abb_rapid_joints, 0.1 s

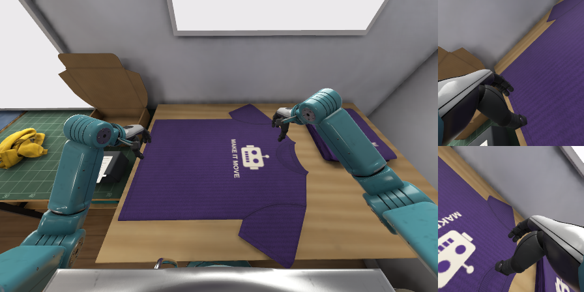R joints 48 35 -32 106 30 -87 35, 572 -235 113, -1 0 -100, 100 1 -1, 61, tips 15 8 124, 21 85 126, 4 84 125. L joints 25 27 -5 119 23 -94 18, 507 286 90, -1 0 -100, -100 0 1, 62, tips 16 -8 124, 21 -86 126, 4 -84 125. Torso joints 249. Base. Head 0 52. Camera 167 0 536, 62 0 -79, 0 -100 0
T_ROB_R: MoveAbsJ [47.6,34.5,-31.7,106.3,29.7,-87.3,34.7], vmax, fine, tool0;
T_ROB_R: g_MoveTo 61.1;
T_ROB_R: Set_thumb [15.4,8.4,124.4];
T_ROB_R: Set_index [21.0,84.9,125.7];
T_ROB_R: Set_middle [4.2,84.1,125.3];
T_ROB_L: MoveAbsJ [25.4,26.7,-5.4,119.5,22.6,-93.8,17.5], vmax, fine, tool0;
T_ROB_L: g_MoveTo 61.8;
T_ROB_L: Set_thumb [15.5,-8.2,124.5];
T_ROB_L: Set_index [21.0,-85.9,125.6];
T_ROB_L: Set_middle [4.3,-83.9,125.3];
Set_torso [249.2];
Set_base [0.0,0.0,0.0];
Set_head [0.0,52.0];

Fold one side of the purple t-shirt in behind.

T_ROB_R: MoveAbsJ [48.7,34.7,-31.1,99.0,30.7,-81.8,30.4], vmax, fine, tool0;
T_ROB_R: g_MoveTo 50.7;
T_ROB_R: Set_thumb [15.4,14.2,124.4];
T_ROB_R: Set_index [21.0,81.1,125.7];
T_ROB_R: Set_middle [4.2,82.4,125.3];
T_ROB_L: MoveAbsJ [30.3,26.0,-6.9,111.1,22.5,-90.2,15.3], vmax, fine, tool0;
T_ROB_L: g_MoveTo 59.3;
T_ROB_L: Set_thumb [15.0,-13.1,124.5];
T_ROB_L: Set_index [21.0,-84.0,125.6];
T_ROB_L: Set_middle [4.3,-82.7,125.3];
Set_base [0.0,-0.1,0.0];
